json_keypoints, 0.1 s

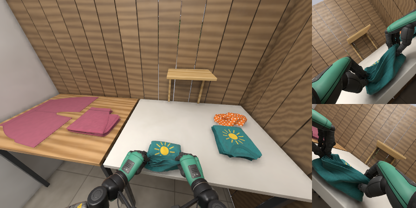R 410 -42 857, 57 25 -78, 75 23 62, 2, tips 17 36 125, 21 54 127, 4 52 127, -12 47 122, -27 49 109. L 391 105 859, 57 -26 -78, -74 26 -62, 0, tips 14 -41 123, 22 -52 126, 5 -46 123, -13 -47 122, -28 -49 109. Base. Camera 136 14 1341, 83 13 -54, 15 -99 -2
{"right": {"points": [341.2, -72.1, 950.6, 401.7, -44.8, 850.1, 417.9, -39.9, 863.5], "thumb": [16.9, 36.3, 124.8], "index": [20.8, 54.2, 126.7], "middle": [4.2, 51.6, 127.5], "ring": [-12.0, 46.6, 121.9], "little": [-27.1, 48.8, 109.4]}, "left": {"points": [322.2, 136.0, 952.8, 383.3, 108.0, 852.9, 398.0, 102.8, 865.3], "thumb": [13.8, -41.1, 123.2], "index": [21.9, -52.1, 126.2], "middle": [5.0, -46.2, 122.8], "ring": [-12.7, -46.6, 121.6], "little": [-27.8, -48.7, 109.1]}, "base": [0.0, 0.0, 0.000]}

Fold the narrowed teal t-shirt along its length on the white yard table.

{"right": {"points": [360.2, -69.0, 984.8, 412.3, -45.1, 878.9, 428.4, -40.2, 889.8], "thumb": [20.7, 76.1, 102.6], "index": [19.0, 28.1, 114.1], "middle": [5.1, 36.0, 118.5], "ring": [-12.5, 47.5, 121.9], "little": [-27.5, 49.2, 109.4]}, "left": {"points": [341.5, 133.9, 989.2, 394.3, 108.4, 884.0, 409.9, 102.8, 895.1], "thumb": [20.0, -75.9, 103.2], "index": [18.3, -26.4, 113.6], "middle": [5.1, -41.2, 119.7], "ring": [-12.4, -47.4, 121.6], "little": [-27.8, -49.4, 109.1]}}
